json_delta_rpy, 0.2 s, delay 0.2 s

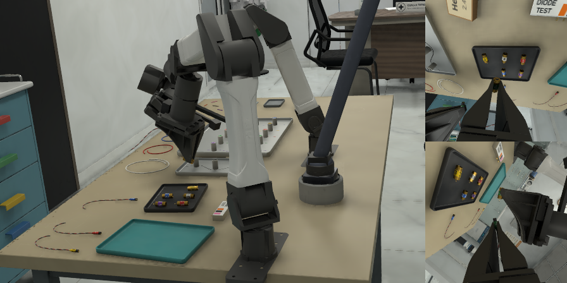R 352 -12 932, -19 92 -33, -70 11 71, 5. L 292 51 905, 35 -10 -93, 11 99 -6, 11. Camera -271 1294 1333, 36 -89 -28, -93 -35 -9

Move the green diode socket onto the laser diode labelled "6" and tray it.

{"right": {"position": {"x": -7.8, "y": -25.6, "z": -1.5}, "rotation": {"roll": 1.0, "pitch": -6.1, "yaw": 3.0}, "grip": 0.00}, "left": {"position": {"x": 18.4, "y": -9.1, "z": -15.4}, "rotation": {"roll": 1.2, "pitch": 5.6, "yaw": 3.7}, "grip": 0.01}}
